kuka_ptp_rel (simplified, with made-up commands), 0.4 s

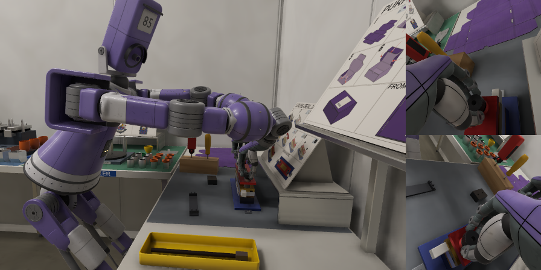R joints 112 16 -85 45 120 -91 -96, 574 -57 115, 0 1 -100, -56 83 0, 22, tips 17 27 125, 24 64 125, 6 64 125, -10 41 64. L joints 124 9 -112 54 95 -111 160, 574 142 114, 0 0 -100, 48 -88 0, 22, tips 15 -28 124, 24 -66 125, 6 -65 125, -10 -41 65. Torso joints 396. Base. Camera 460 -887 382, -6 99 -16, 100 6 2

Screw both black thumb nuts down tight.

R: PTP_REL {A1 0.00, A2 0.05, A3 -0.01, A4 0.09, A5 0.01, A6 0.03, A7 0.03}
R: GRIP(6.1)
R: SET_thumb({thumb_x 0.2, thumb_y 5.8, thumb_z -2.0})
R: SET_index({index_x 0.1, index_y -3.4, index_z -1.2})
R: SET_middle({middle_x 0.0, middle_y -3.8, middle_z -0.8})
R: SET_ring({ring_x 0.0, ring_y -0.1, ring_z -2.6})
L: PTP_REL {A1 0.04, A2 0.09, A3 0.05, A4 0.15, A5 -0.01, A6 -0.04, A7 0.06}
L: GRIP(6.4)
L: SET_thumb({thumb_x 1.0, thumb_y -5.8, thumb_z -1.5})
L: SET_index({index_x -0.6, index_y 3.7, index_z -0.5})
L: SET_middle({middle_x -0.3, middle_y 2.8, middle_z -0.5})
L: SET_ring({ring_x 0.0, ring_y 0.1, ring_z -2.6})
